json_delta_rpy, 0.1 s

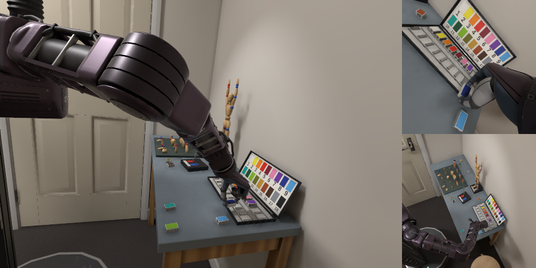R 536 -308 41, -1 0 -100, 100 -9 -1, 15, tips 13 19 104, 12 56 105, 6 36 56, -8 33 51, -17 33 46. Base. Camera 177 -667 345, 52 83 -22, 86 -50 12

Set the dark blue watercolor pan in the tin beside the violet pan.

{"arm": {"position": {"x": 21.1, "y": -6.5, "z": 0.0}, "rotation": {"roll": 0.2, "pitch": 0.1, "yaw": -1.9}, "grip": 0.01}}
